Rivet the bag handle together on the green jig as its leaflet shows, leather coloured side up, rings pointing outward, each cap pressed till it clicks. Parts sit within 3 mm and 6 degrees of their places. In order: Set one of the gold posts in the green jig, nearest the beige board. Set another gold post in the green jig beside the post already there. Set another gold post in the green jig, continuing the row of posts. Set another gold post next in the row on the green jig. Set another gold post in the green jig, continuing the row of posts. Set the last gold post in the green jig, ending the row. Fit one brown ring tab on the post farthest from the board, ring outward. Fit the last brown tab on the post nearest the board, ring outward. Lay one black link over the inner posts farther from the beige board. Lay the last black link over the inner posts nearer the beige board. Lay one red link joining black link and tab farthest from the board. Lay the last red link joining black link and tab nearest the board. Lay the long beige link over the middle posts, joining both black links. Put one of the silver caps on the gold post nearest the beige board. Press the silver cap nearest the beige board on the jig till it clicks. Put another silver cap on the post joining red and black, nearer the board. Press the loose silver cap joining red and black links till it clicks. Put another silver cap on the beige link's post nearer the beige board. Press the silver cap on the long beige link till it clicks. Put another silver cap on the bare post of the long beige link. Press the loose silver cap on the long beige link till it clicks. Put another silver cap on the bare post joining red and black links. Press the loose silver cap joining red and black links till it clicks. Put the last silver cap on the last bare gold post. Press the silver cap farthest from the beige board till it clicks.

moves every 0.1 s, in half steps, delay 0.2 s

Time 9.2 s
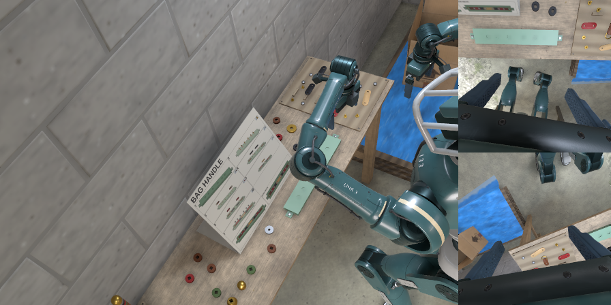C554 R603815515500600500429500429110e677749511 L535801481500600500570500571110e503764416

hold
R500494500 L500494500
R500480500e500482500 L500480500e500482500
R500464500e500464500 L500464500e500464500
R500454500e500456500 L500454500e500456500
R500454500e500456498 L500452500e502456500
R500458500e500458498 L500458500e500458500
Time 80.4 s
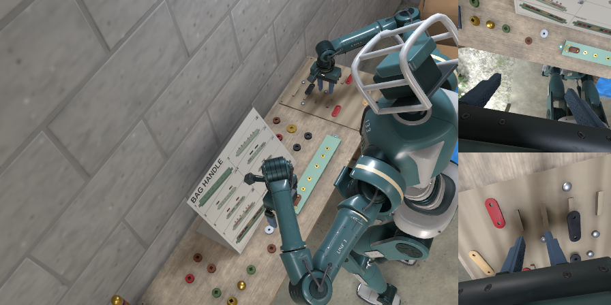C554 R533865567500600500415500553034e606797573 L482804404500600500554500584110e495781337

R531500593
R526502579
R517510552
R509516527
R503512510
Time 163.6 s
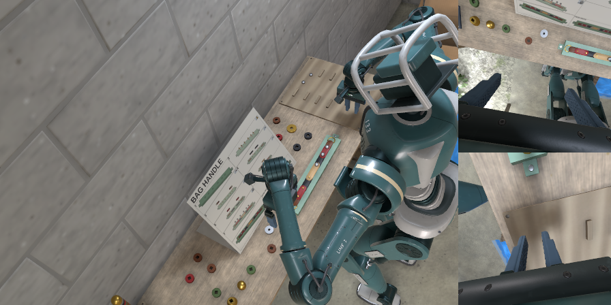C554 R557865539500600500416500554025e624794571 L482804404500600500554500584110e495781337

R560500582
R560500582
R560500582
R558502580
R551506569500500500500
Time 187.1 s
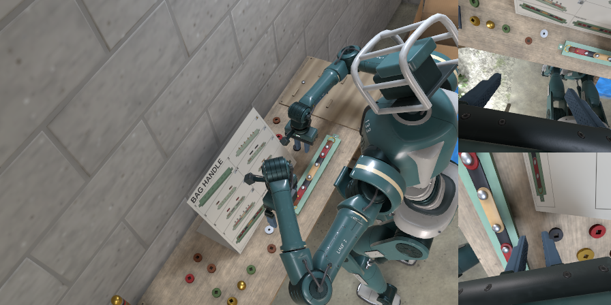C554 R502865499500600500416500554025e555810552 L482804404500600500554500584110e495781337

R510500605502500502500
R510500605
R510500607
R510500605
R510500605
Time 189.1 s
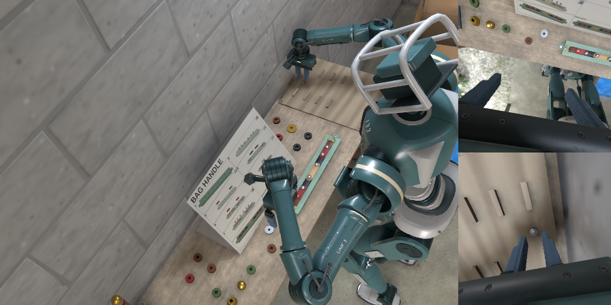C554 R512869590500600500416500554025e583802570 L482804404500600500554500584110e495781337

R500518500
R500526500
R500530500
R500524500500500502500
R500514500
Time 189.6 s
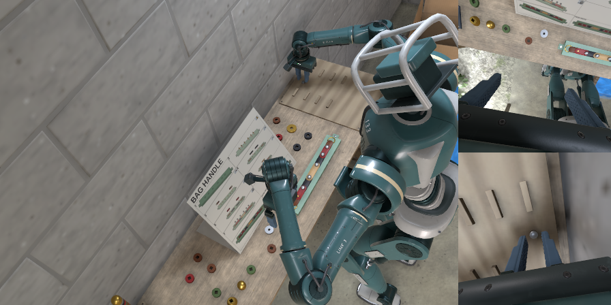C554 R512872590501600500416500554025e582803569 L482804404500600500554500584110e495781337

hold
hold
R500502500500500500475
hold
hold
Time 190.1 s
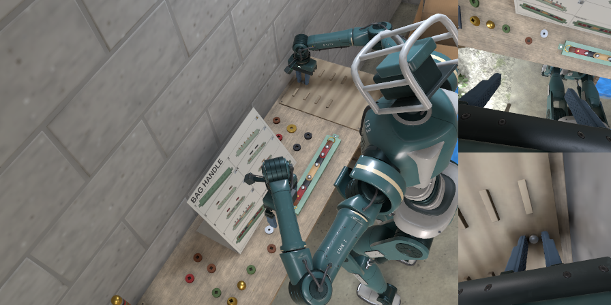C554 R512876590500600500416500554025e582804569 L482804404500600500554500584110e495781337

hold
hold
hold
R500490500
R500476500
R499456494
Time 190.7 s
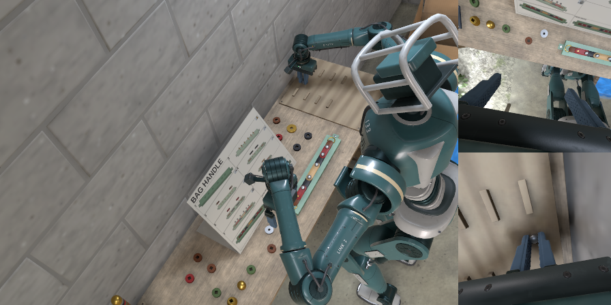C554 R512876590500600500416500554014e582804569 L482804404500600500554500584110e495781337

R500446484
R496458463
R492480437
R490492415
R490498401498500498500
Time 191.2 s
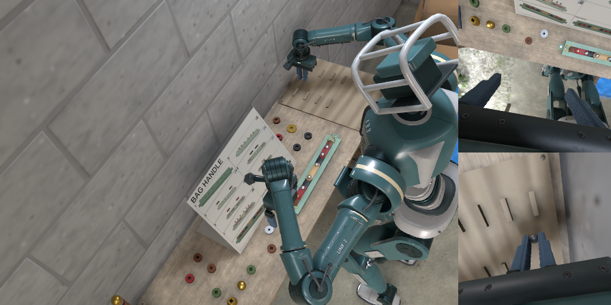C554 R511865584499600500416499554014e584801570 L482804404500600500554500584110e495781337

R490500395
R488502392
R488502392
R488502392
R488500394
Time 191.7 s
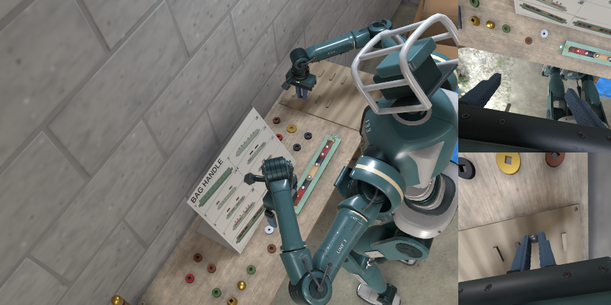C554 R507865553500600500416500554014e580803569 L482804404500600500554500584110e495781337

R488500394
R488500394
R488500394
R488500394
R488500394
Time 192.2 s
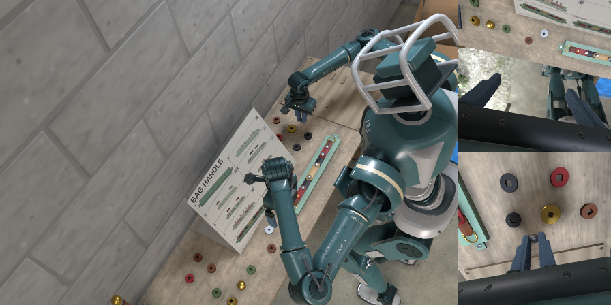C554 R504865524500600500416500554014e568807562 L482804404500600500554500584110e495781337

R488500396
R488502394
R488502394
R488500396
R488500394
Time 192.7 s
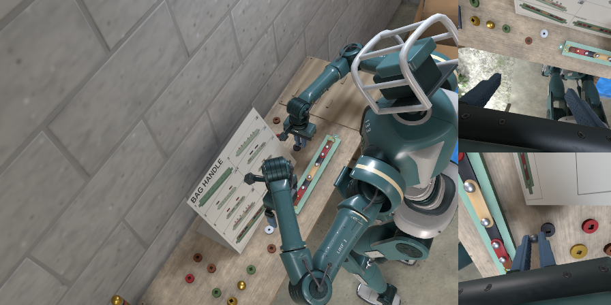C554 R500865495500600500416500554014e552811549 L482804404500600500554500584110e495781337

R488500394
R488500394
R488500396
R489504406
R490508419
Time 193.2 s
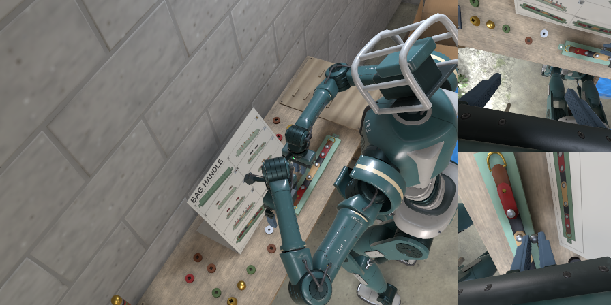C554 R497865466500600500416500554014e538813529 L482804404500600500554500584110e495781337

R493514449
R496518476500500500500
R499514494
hold
hold
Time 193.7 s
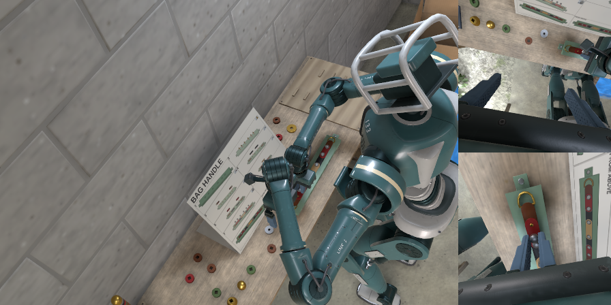C554 R495868454500600500416500554014e534814518 L482804404500600500554500584110e495781337

hold
R495502489
R488506481
R490510483
R495512491
R498512496
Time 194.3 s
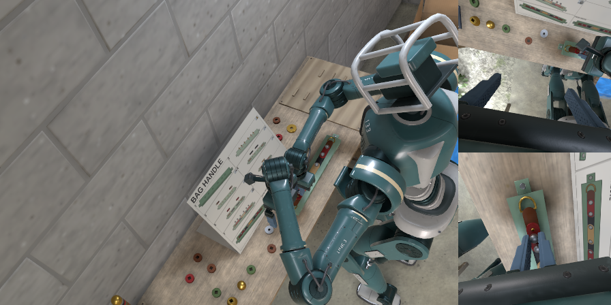C554 R493869451500600500416500554014e534814515 L482804404500600500554500584110e495781337

R498510498
R500506500
hold
hold
R500502502500500498510
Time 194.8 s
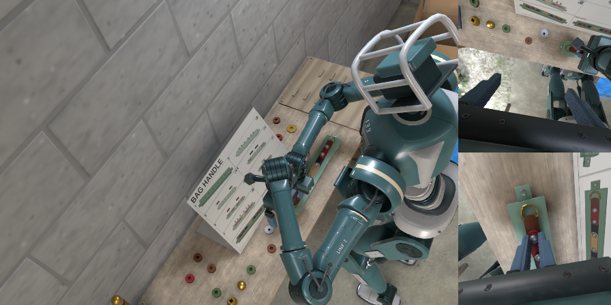C554 R493871450499600500416499554014e534815514 L482804404500600500554500584110e495781337

R500502502500500498506
hold
hold
R500496498
R500490500
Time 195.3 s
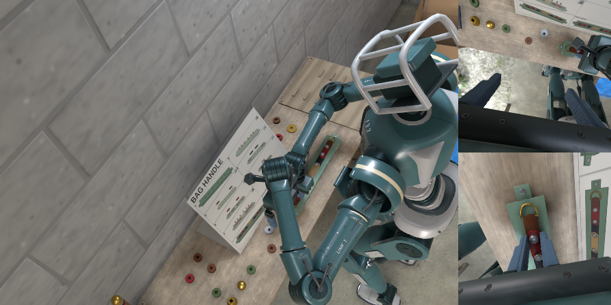C554 R493872451500600500416500554020e534815514 L482805404500600500554500584110e495781337

R500486500
R500484500
R500488500
hold
hold
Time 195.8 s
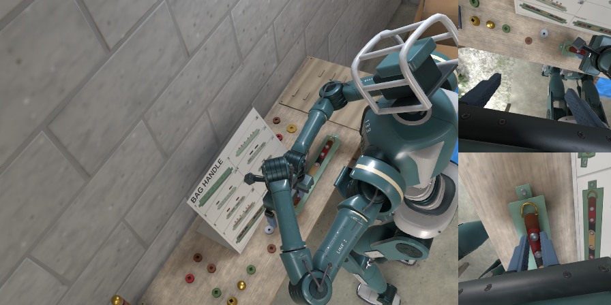C554 R493869451500600500416500554020e533814514 L482804404500600500554500584110e495781337

R500500500500500500480
hold
hold
hold
hold
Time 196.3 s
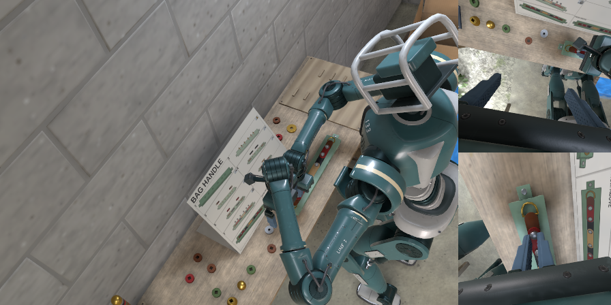C554 R493868451500600500416500554002e533813514 L482804404500600500554500584110e495781337

hold
hold
R500506500
R500512500
R500516500
R500520500
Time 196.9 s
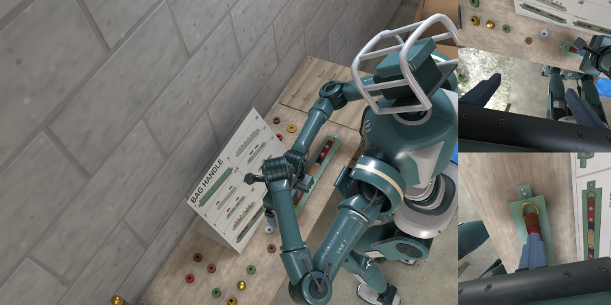C554 R493869451500600500416500554000e533814514 L482804404500600500554500584110e495781337

R500528500
R500534502
hold
R500534502
hold
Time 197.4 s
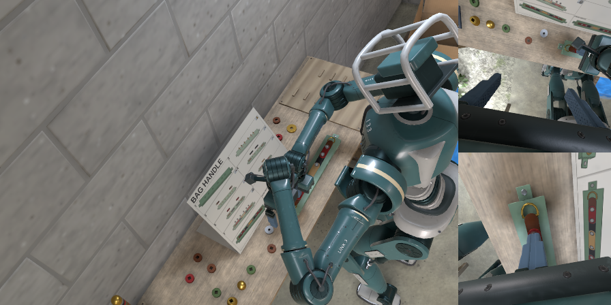C554 R493870450500600500416500554000e533814514 L483804404500600500554500584110e496781337

hold
R500516502
R500500502
R500488502
R502474502500500500540
R508454501500500500540
R514436497500500500540e495482508
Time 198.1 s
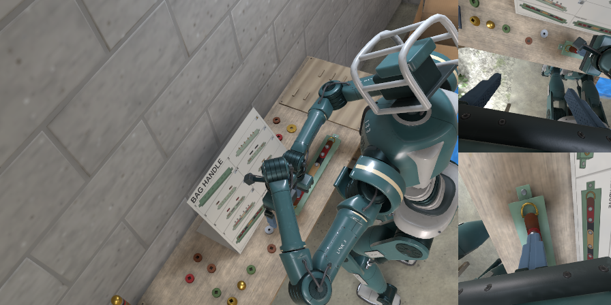C554 R493868451500600500416500554000e533813514 L482805404500600500554500584110e495781337

R528424499500500500540e492466515
R540418498500500500540e488444523
R544426498500500500540e488436523
R542440498500500500540e490436519
R532458499500500498540e493450511
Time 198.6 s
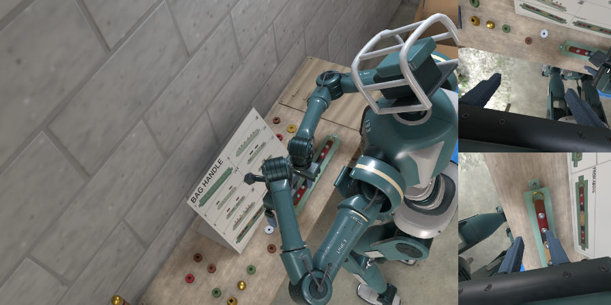C554 R501847450500600500416500554047e530801519 L482804404500600500554500584110e495781337

R522476498500500498540e495466506
R510490499500500498540
R502498500500500500536
R500500500
hold
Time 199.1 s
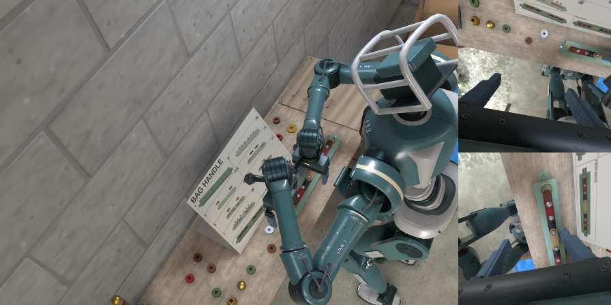C554 R506841450500600500416500554092e529793521 L482804404500600500554500584110e495781337

hold
hold
hold
hold
hold
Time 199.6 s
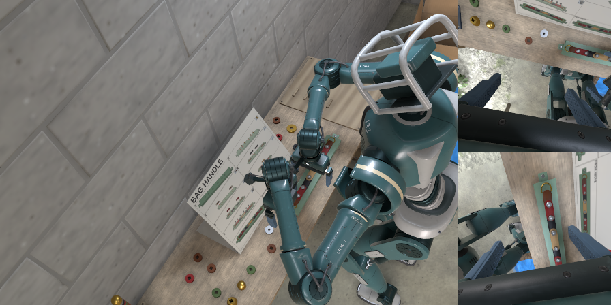C554 R506841450500600500416500554110e529793521 L482804404500600500554500584110e495781337

hold
hold
hold
hold
hold
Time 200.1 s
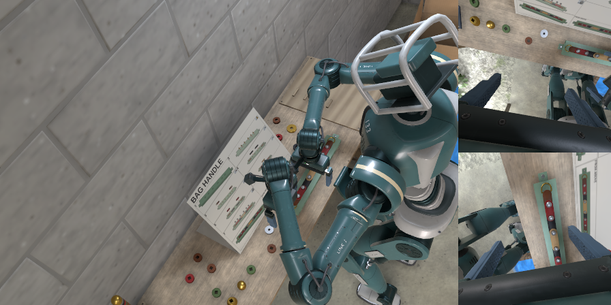C554 R506841450500600500416500554110e529793521 L482804404500600500554500584110e495781337

done
